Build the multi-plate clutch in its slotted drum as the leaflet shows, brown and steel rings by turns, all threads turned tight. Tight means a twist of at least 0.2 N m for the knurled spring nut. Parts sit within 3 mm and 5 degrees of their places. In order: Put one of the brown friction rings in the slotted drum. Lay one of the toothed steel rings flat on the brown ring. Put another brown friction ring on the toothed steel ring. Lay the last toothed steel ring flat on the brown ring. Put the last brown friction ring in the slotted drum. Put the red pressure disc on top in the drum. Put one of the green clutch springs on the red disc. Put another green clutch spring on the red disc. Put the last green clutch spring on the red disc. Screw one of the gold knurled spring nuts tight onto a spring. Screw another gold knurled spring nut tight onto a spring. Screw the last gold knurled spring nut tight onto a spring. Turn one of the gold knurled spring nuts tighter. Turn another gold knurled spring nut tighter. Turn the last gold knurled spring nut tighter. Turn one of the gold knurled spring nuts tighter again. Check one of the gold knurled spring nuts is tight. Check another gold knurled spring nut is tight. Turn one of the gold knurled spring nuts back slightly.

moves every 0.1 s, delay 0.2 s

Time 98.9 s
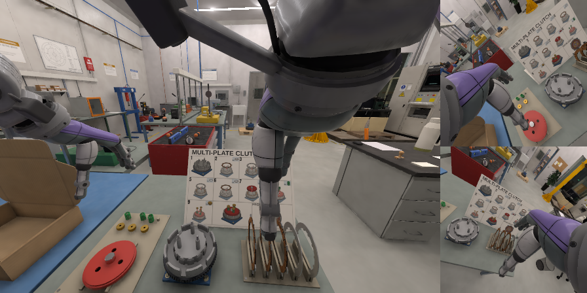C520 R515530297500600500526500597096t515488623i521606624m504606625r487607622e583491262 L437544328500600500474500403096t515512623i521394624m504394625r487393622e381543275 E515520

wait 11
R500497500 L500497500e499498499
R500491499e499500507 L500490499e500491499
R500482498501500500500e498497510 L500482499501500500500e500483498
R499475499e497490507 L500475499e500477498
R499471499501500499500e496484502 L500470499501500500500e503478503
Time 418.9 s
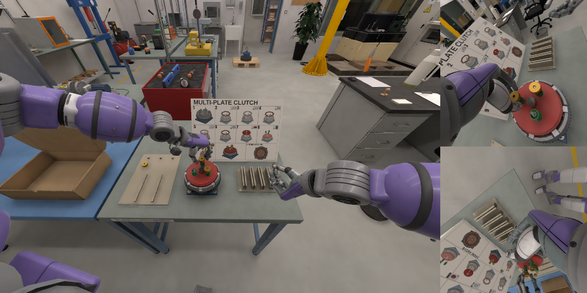C545 R546606328463533587497593464014t514523624i524550625m507552625r490543556e617542254 L481615353500600500420500440028t516475625i524432625m506432625r490460566e403530308 E514545

L501500501501451500500
L501499501501446500500e525514517
L501499501501442500500
L501500501501441501500e544512524
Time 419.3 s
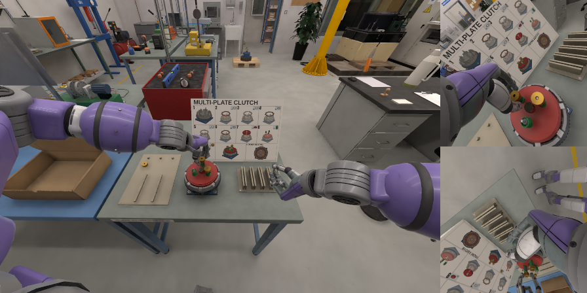C545 R546606328463533587497593464014t514523624i524550625m507552625r490543556e617542254 L481615353500600499463499407028t515475625i524432625m506432625r490460566e405537309 E514545

L500502500500441501500
L500500500500442501500e547514519
L500501498499451501500
L500500498499473502500
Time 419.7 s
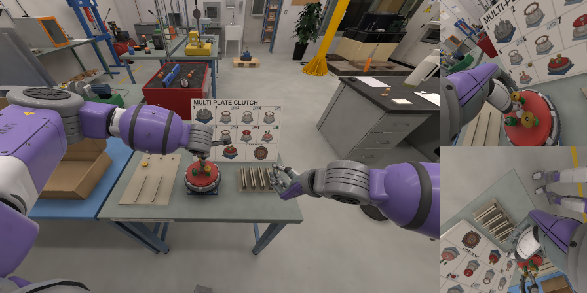C545 R546606328463532587497593464014t514523624i524550625m507552625r490543556e617542254 L481615354501600500543500410028t516475625i524432625m506432625r490460566e420543318 E514545

L500500499
hold
hold
hold
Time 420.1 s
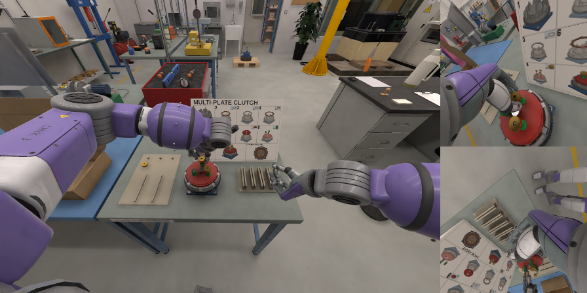C545 R546606328463533587497593464014t514523624i524550625m507552625r490543556e617542254 L481615353500600500578500437028t516475625i524432625m506432625r490460566e430546321 E514545

Lt499497500i500501500m500502500
L500500500500501499500t499494499i500504500m500504500
Lm500504500
L500500500500501500500t500498500i500504500m500504500
Lt501500500i500499500m500499500
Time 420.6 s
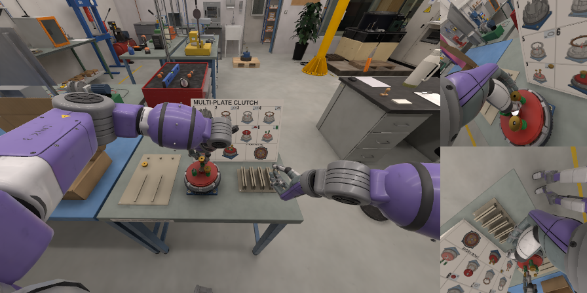C545 R546606328463533587497593464014t514523624i524550625m507552625r490543556e617542254 L481615353500600500577500437024t515472624i524434625m506434625r490460566e430546321 E514545

L500500500500504500500t501493498i499503499m500503499r500500499
L500500500500523500500t501485495i499506498m500506497r500500497
L499500501500543500500t501480493i499510497m500509496e468487490
L499499500500554500500t501481494r500500497
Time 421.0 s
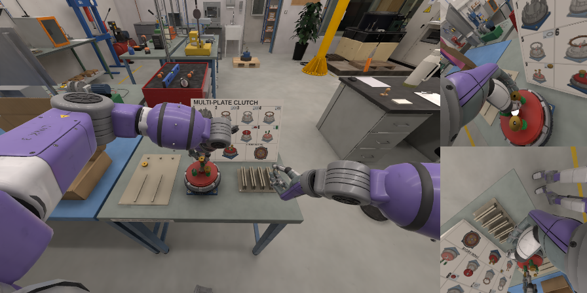C545 R546606328463533587497593464014t514523624i524550625m507552625r490543556e617542254 L481615353500600500576500435021t515471624i524435625m506435625r490459566e430546321 E514545

L499499500500558499500r500500497e454484479
L500499501500559499500
L500499500500559499500m499508497r500500497e461485476
L500499500500556499500
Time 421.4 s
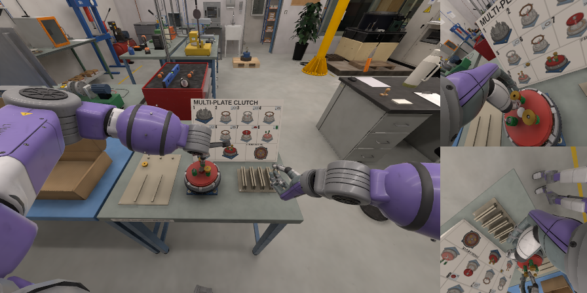C545 R546606328463532587497593464014t514523624i524550625m507552625r490543556e617542254 L481615353500600499517499401019t515470624i524437625m507436624r490459562e415541316 E514545

L500500500500552499500r500499497e485479489
L500500500500543499500
L500499500500532499500
L500499500500524499500r500499498
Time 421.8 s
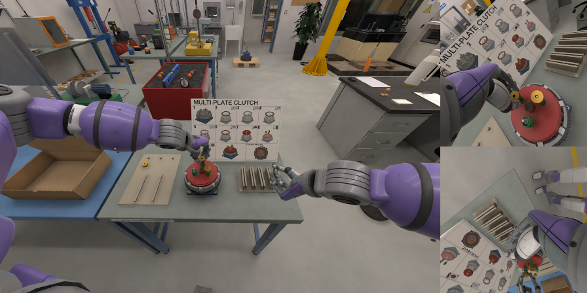C545 R546606328463533587497593464014t514523624i524550625m507552625r490543556e617542254 L481615353499600499441499419018t515469624i524436625m506436624r490459559e403534308 E514545

L500499500500522500500
L500499501500522500500e505497504
L501499501500523500500e497517499
L501499500500528500500e494532497
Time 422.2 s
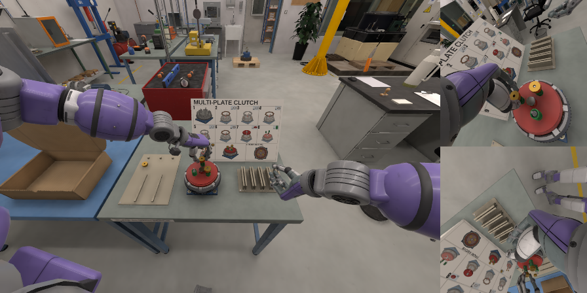C545 R546606328463533587497593464014t514523624i524550625m507552625r490543556e617542254 L481615353500600500414500448018t514469624i524436625m506436625r490458556e406526310 E514545

L500499500500532500500e498535499
L500500500500534500500e506532503
L500499500500542500500
L501499500500552500500
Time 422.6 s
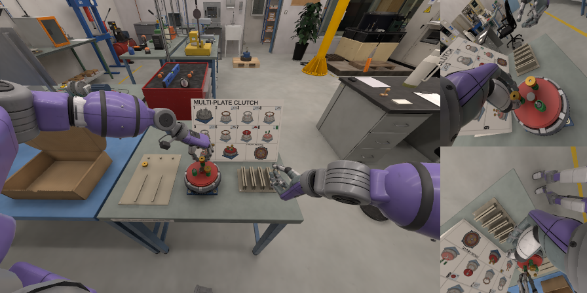C545 R546606328463533587497593464014t514523624i524550625m507552625r490543556e617542254 L481615353499600500401499484018t515470624i524437625m506437624r490458556e405536309 E514545

L501500500499557500500
L501499499499558500500e550508524
L501499499500559500500
L501499499500560500500e557499519
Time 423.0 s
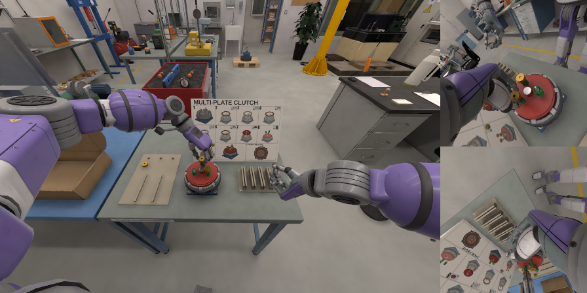C545 R546606328463533587497593464014t514523624i524550625m507552625r490543556e617542254 L481615353500600500413500549018t515470624i524436625m506437625r490458556e416545316 E514545

L501499499500560501500
L500499499500559502500e548494510
L500499498500559502500
L500499499501557502500
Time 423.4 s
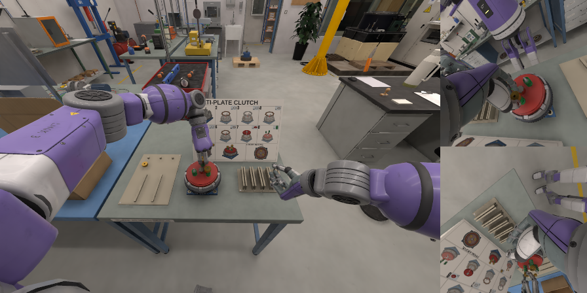C545 R546606328463533587497593464014t514523624i524550625m507552625r490543556e617542254 L481615353502600500479500598018t515470624i524436625m506437624r490458556e438545323 E514545

L500499499500540501500e515492502
L499499499500518501500
hold
hold
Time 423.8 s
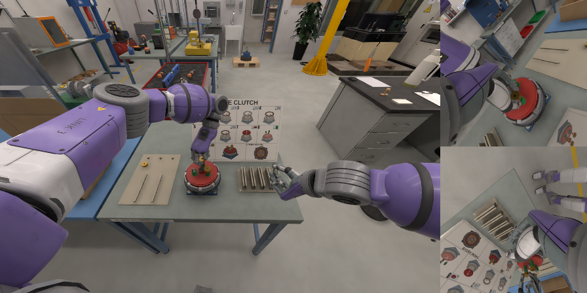C545 R546606328463533587497593464014t514523624i524550625m507552625r490543556e617542254 L481615353501600499550500587018t516470624i524437625m506437624r490458556e449543325 E514545

Lt499484495i498507498m500505498r500499500
L500500499501496501500t500493498i499503499m500502499
L500500499501477501500t500501500i500499500m500499500r500501500
L499500499500455501500t500501500m500499500r500501500
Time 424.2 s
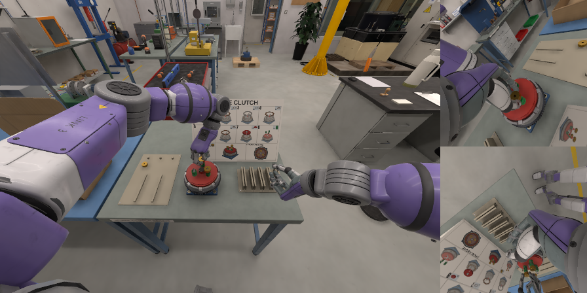C545 R546606328463533587497593464014t514523624i524550625m507552625r490543556e617542254 L481615353501600499553500585018t516470624i524436625m506437624r490457556e449542325 E514545

L499500500500443501500t500502500i500499500m500498500e473506496
L498500501500441501500t501501500i500498500m500497500
L498500500500441500500m500498500
L498500499500442500500e447499486
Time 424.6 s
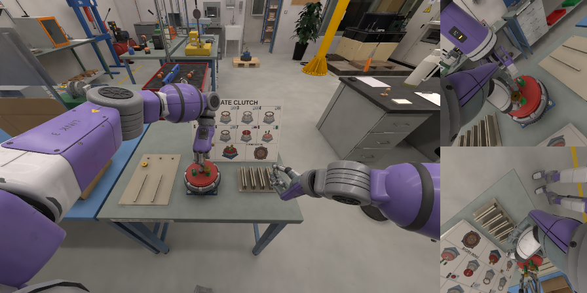C545 R546606328463533587497593464014t514523624i524550625m507552625r490543556e617542254 L481615353500600500504500600023t515473624i524435625m506436624r490458556e443545324 E514545

L498500500500441500500
L499499500500441500500i500501500e446493478
L499501499500441499500
L499500499500443499500e456487476
